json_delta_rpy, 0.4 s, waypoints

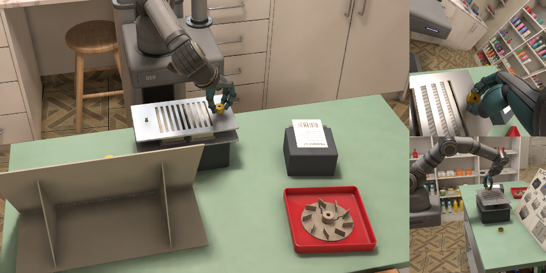R 479 96 921, 1 -1 -100, -45 89 -1, 20, tips 12 22 104, 21 55 105, 6 55 105. Base. Camera 1567 -180 1748, -75 16 -64, 22 98 0

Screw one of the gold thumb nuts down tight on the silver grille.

{"arm": {"position": {"x": -0.3, "y": -0.1, "z": 1.3}, "rotation": {"roll": 0.2, "pitch": 0.4, "yaw": -64.5}, "grip": 0.07, "thumb": {"thumb_x": 4.3, "thumb_y": 32.3, "thumb_z": -13.8}, "index": {"index_x": -3.1, "index_y": -15.0, "index_z": -5.0}, "middle": {"middle_x": -0.8, "middle_y": -13.4, "middle_z": -6.0}}, "base": {"forward": 0.2, "left": 0.0, "turn_left": 0.0}}
